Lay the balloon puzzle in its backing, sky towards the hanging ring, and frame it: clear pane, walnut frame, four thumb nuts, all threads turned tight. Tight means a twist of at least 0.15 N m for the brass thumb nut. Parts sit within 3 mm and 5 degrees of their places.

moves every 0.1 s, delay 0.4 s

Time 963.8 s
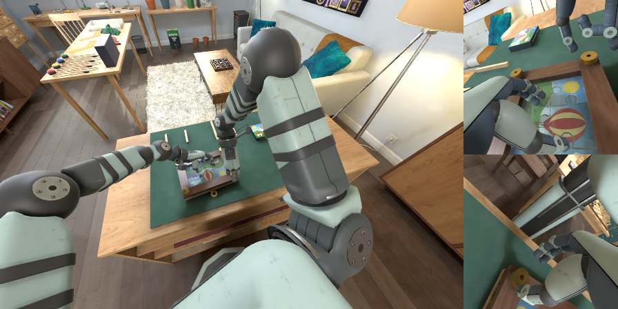C552 R502628330500600500517500402041t513512605i520567605m505567605r492534556e515524316 L475636337535590473439500421060t512497604i520424605m505424605r492466556e426556272 E466552

hold
R500505501
R499510503
R499514503
R500514501
R500509499
hold
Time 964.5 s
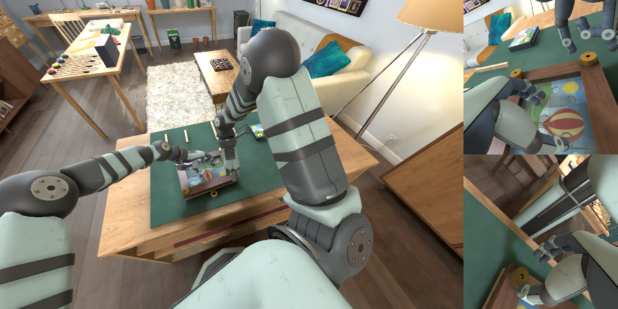C552 R502629330500600500517500402041t513512605i520567605m505567605r492534556e515525316 L475636337535590473439501421060t512497604i520424605m505424605r492466556e426556272 E466552

hold
Rt500502500i500498500m500498500
Rt500505500i500495500m500495500
hold
Rt500505500i500495500m500495500
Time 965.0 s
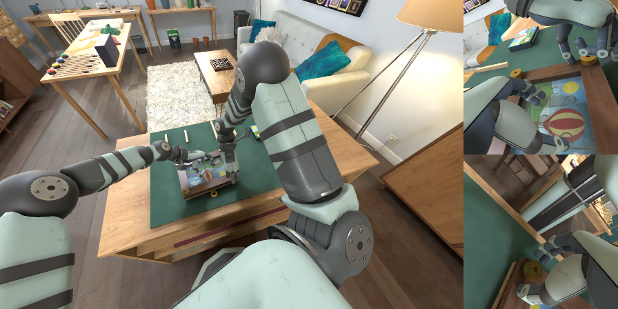C552 R502634331500600500517500401042t513512605i520567605m505567605r492534556e513529319 L475636337535590473439500421060t512497604i520424605m505424605r492466556e426556272 E466552

Rt500505500i500495500m500495500
Ri500495500m500495500
Rt500505500i500495500m500495500
Rt500505500i500495500m500495500
Rt500505500i500495500m500495500
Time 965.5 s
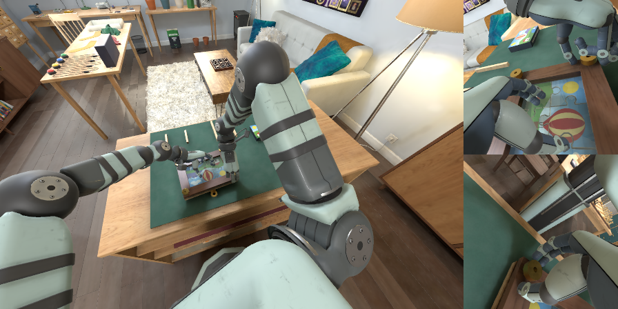C552 R502634331500600500517500402033t513515605i520562605m505562605r492534556e513529319 L475636337535590473439501421060t512497604i520424605m505424605r492466556e426556272 E466552

Rt500506500i500499500m500495500
Rt500502500i500499500m500499500
Rt501514496i499493498m500494497r500500498
Rt502526490i498487495m499489494
Rt503529488i498485494m499486493r500500497
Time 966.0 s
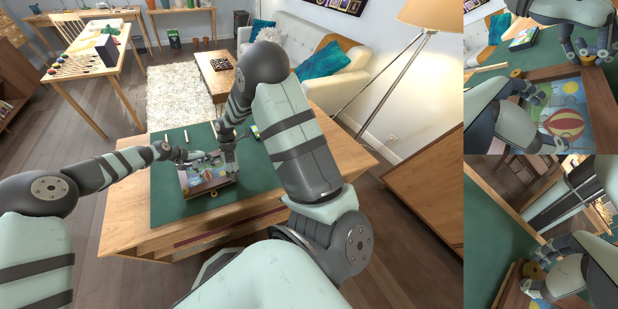C552 R502634331500600500517500402022t513520605i520555606m505555606r492534556e513529319 L475636337535590473439501421060t512497604i520424605m505424605r492466556e426556272 E466552

Rt502523492i498487496m499489496
Rm500490496r500500498
Rr500500498
Rt503522492r500500498
hold
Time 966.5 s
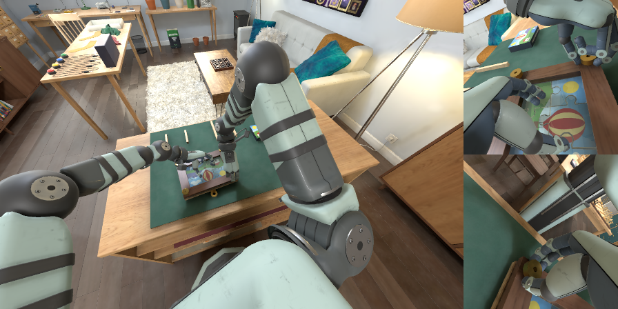C552 R502634331500600500517500402017t512524604i521555605m504552605r492534553e513529319 L475636337535590473439500421060t512497604i520424605m505424605r492466556e426556272 E466552

R501500499500502500500r500500498
R501500499500511500500
R501499499500521500500t503524491i498486495r500501498
R502499499500526501500t505527489i497485495m500489495r500501498e535500513
R501500499500526500500t507530487i497484494m500487494
R500499499500516500500t510531486i497484493m499485492r500501498
R500499499501506500500t513531486
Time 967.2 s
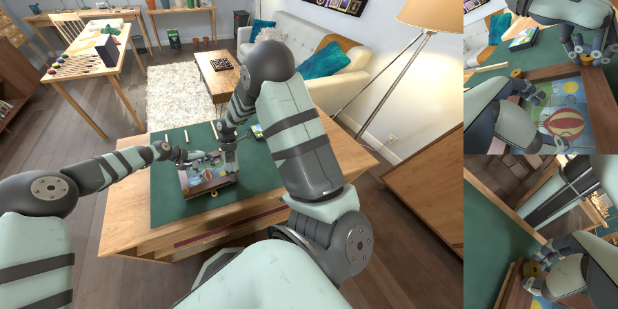C552 R502634331501600500506500400017t511523604i520554605m505552605r492534550e516529320 L475636337535590473439501421060t512497604i520424605m505424605r492466556e426556272 E466552

Rm499484492r500501499
hold
Rt515530486i496484493m501485493
R500499499500502500500
hold
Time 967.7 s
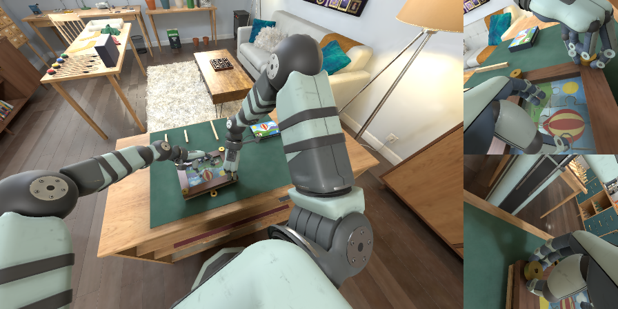C552 R502634331500600500477500403015t506525603i521553605m503553604r492536547e528528323 L475636337535590473439500421060t512497604i520424605m505424605r492466556e426556272 E466552

R501499498500502500500
hold
Rt514531485i496482493
hold
R501499498500502500500
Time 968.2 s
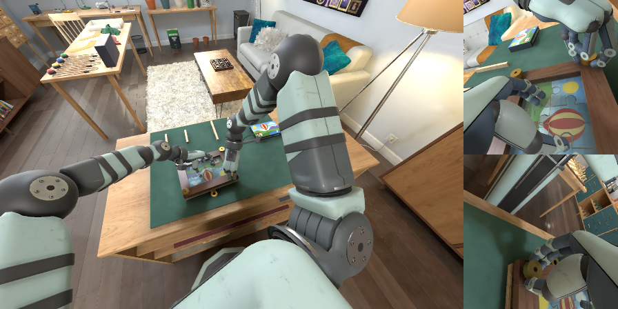C552 R502634331500600499476499403016t508524604i521554605m506553605r492536547e528528324 L475636337535590473439501421060t512497604i520424605m505424605r492466556e426556272 E466552

R501499499500509500500
R502499499500515500500m499490495
R502499499500511500500t508530486i499479492m499496499
R502499497500504499500t499521489i500483494m499496499
R500499498t496510496i501489497m500498501
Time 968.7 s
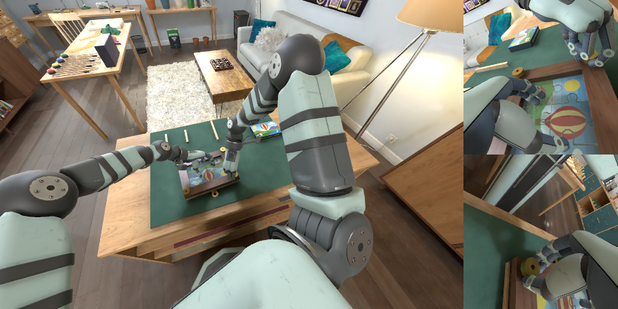C552 R502634331500600499473499404013t515525604i518555605m506546602r492536547e529528324 L475636337535590473439501421060t512497604i520424605m505424605r492466556e426556272 E466552

Rt493486507i504505502m501508506r500498509
Rt495489506i503501501m501506506
Rt496493505i501498501m501502504
Rt498495502i500501501m500504501
Rt499493501i500505500m500509500
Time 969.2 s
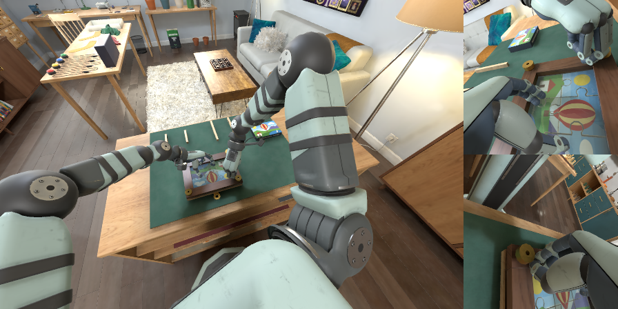C552 R502634331501600499461500408000t517543598i518548604m504538600r492536547e533528324 L475636337535590473439501421060t512497604i520424605m505424605r492466556e426556272 E466552

Rt500489500i500510499m500513500
Rt500488500i500515499m500513500
Rt500484500i500518499m500512500
Rt500484499i500515499m500510500
Rt500486499i500505500
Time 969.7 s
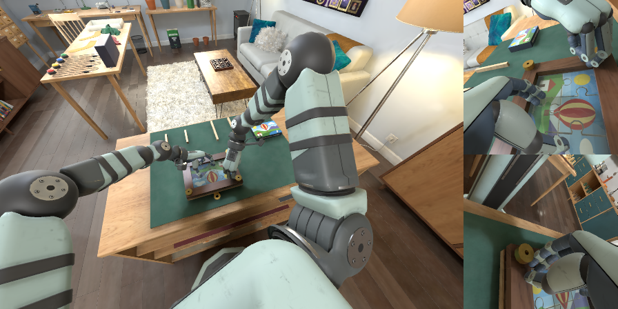C552 R502634331500600499461500408007t513530604i519550605m505549605r492534556e533528324 L475636337535590473439501421060t512497604i520424605m505424605r492466556e426556272 E466552

Rt500495500i500498501
Rt500502500
Rt500504501
hold
Rt500502500
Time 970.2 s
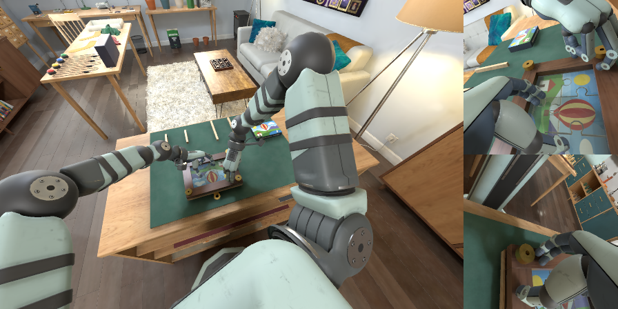C552 R502634331500600499461500408044t513509604i520569604m505565605r492534556e533528324 L475636337535590473439500421060t512497604i520424605m505424605r492466556e426556272 E466552

Rt500501500
Rt500501500
hold
R500499499500499500500
R500496499500487501500
R499492499500472501500
R499490498500464500500
R499490498500462499500
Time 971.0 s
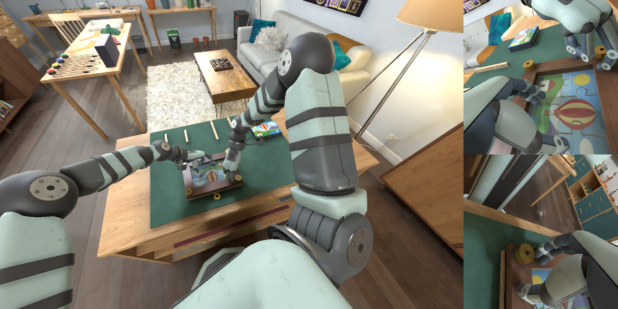C552 R502634331500600499461499408039t513513605i519565605m505565605r492534556e533528324 L475636337535590473439500421060t512497604i520424605m505424605r492466556e426556272 E466552

R500493498500475499500
R501497499500490500500i501499500
R501499500
hold
R500499498
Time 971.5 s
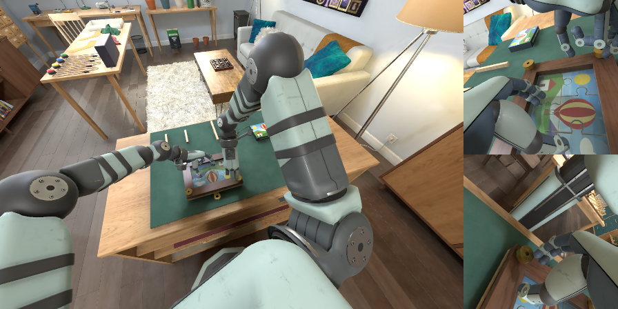C552 R502630331500600499514499401039t513513605i519566605m505565605r492534556e518526319 L475636337535590473439501421060t512497604i520424605m505424605r492466556e426556272 E466552

R500490498
R499480500501502500500t500499500i500501500m500501500
R497478512501512500500
R494482527500525500500
R491490540500535500500t500499500m500501500
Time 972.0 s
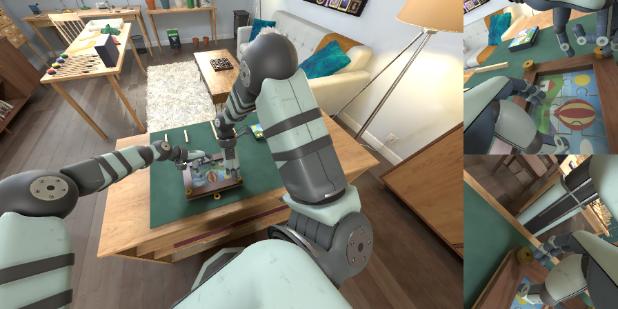C552 R502629331500600499517499402039t513513605i520565605m505565605r492534556e515526317 L475636337535590473439500421060t512497604i520424605m505424605r492466556e426556272 E466552

R490497546500541500500
R490502543500539500500
R490506537501535500500
R493513522501523500500
R497518508501510500500
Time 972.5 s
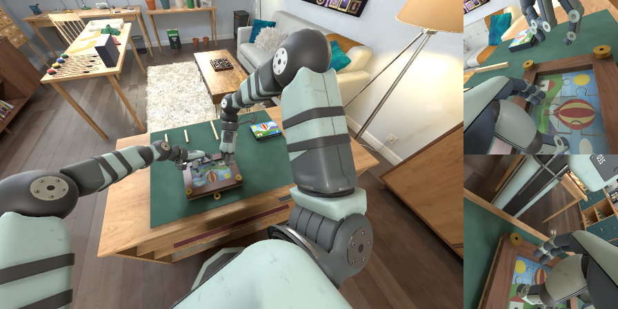C552 R499621345500600500477500403041t513513605i520566605m505566605r492534556e530526323 L475636337535590473439501421060t512497604i520424605m505424605r492466556e426556272 E466552

R499514501
hold
R500500498
R500499498500500500500
R500499498
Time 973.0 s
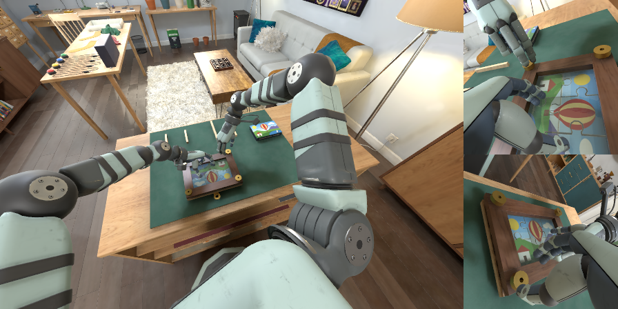C552 R496627359500600500437500422041t513512605i520566605m505567605r492534556e541537331 L475636337535590473439501421060t512497604i520424605m505424605r492466556e425555272 E466552

hold
R501503501
R502507504
R501511503
R500513501
R500510499
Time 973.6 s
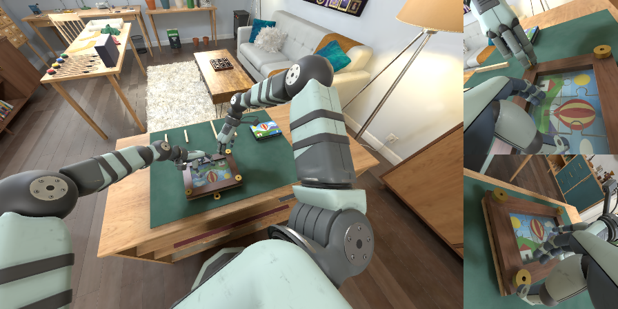C552 R496628359500600500438500422041t513512605i520566605m505567605r492534556e541538331 L475636337535590473439500421060t512497604i520424605m505424605r492466556e426556272 E466552

hold
hold
Rt500501500i500499500m500499500
Rt500505500i500495500m500496500
Rm500495500
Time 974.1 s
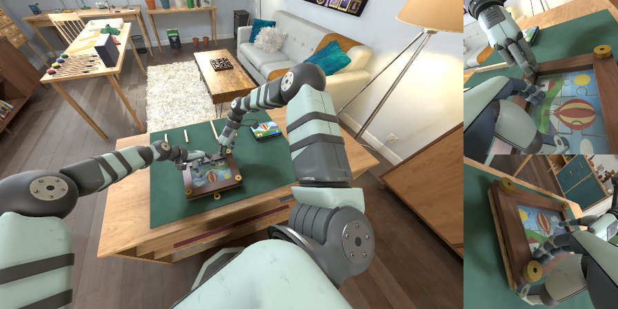C552 R496634360500600500438500422041t513512605i520566605m505567605r492534556e540543333 L475636337535590473439500421060t512497604i520424605m505424605r492466556e426556272 E466552

Rt500505500i500495500m500495500
Rt500504500i500495500m500495500
Rt500504500i500495500m500495500
Rt500504500i500495500m500495500
Rt500504500i500495500m500495500
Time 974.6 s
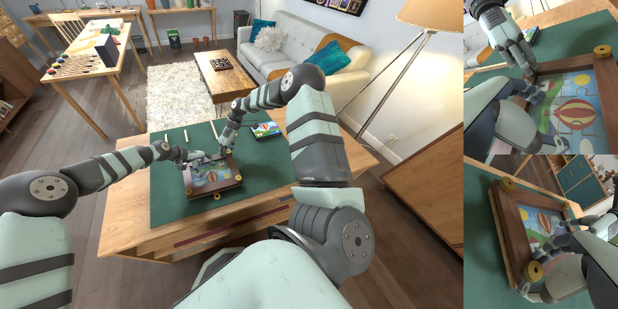C552 R496634360500600500438500422033t513516605i520562605m505563605r492534556e540543333 L475636337535590473439500421060t512497604i520424605m505424605r492466556e426556272 E466552

Rt500505500i500495500m500495500
Rt500502500i499500500m500495500
Rt500504499i499498499m500499499
Rt501517495i498492497m499493497r500500498
Rt502525491i498487496m499490495
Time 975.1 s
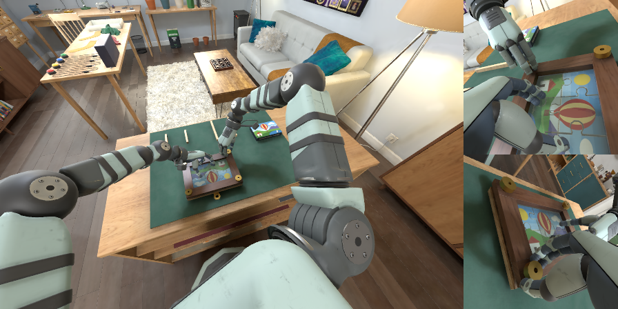C552 R496634360500600500438500422021t513521605i521555606m505555605r492534556e540543333 L475636337535590473439500421060t512497604i520424605m505424605r492466556e426556272 E466552

Rr500500497
Rm500489496
Ri498487496r500500498
Rr500500498
hold
Rr500500498
R499499498500501500500
R499499499500509500500r500500498
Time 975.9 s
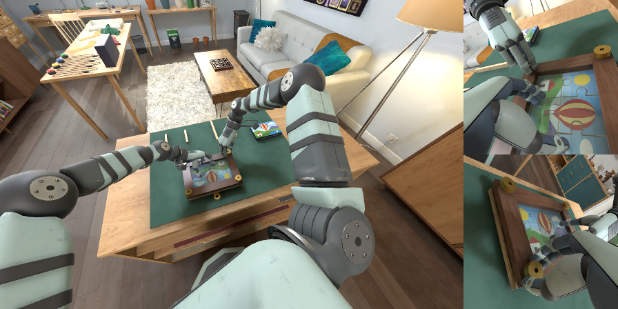C552 R496634360500600500438500422018t512523604i520554605m505554605r492534552e540543333 L475636337535590473439500421060t512497604i520424605m505424605r492466556e425556272 E466552

R499499499500519500500t504525491m500489495r500501498e519497498
R499498499501526500500t505528489i498486495m499487494
R500499499501527500500t506531486i498484494m499486493r500501498
R500499499500518500500t508532486i498484494m499484493
R499498499500507500500t510531486m500486493r500501499
Ri496484494
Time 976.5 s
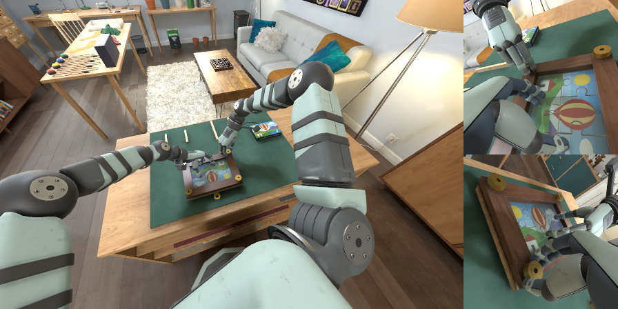C552 R496634360500600499424500435018t510523604i520554605m506554605r492535549e543542333 L475636337535590473439501421060t512497604i520424605m505424605r492466556e425556272 E466552

hold
R500499498t512531486
R500499498500504500500
R500498498500508500500
R500498498501507500500
Rt514531485i498483493
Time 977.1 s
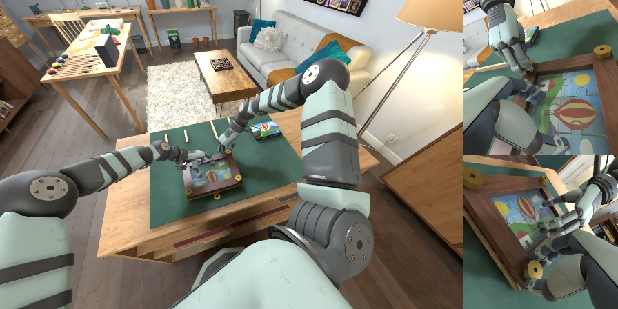C552 R496634360500600499412500452016t508524604i520553605m505553604r492536547e550540332 L475636337535590473439500421060t512497604i520424605m505424605r492466556e425556272 E466552

hold
hold
hold
Rt513528488i496484494m499488495
Rt506514496i497493498m500495498
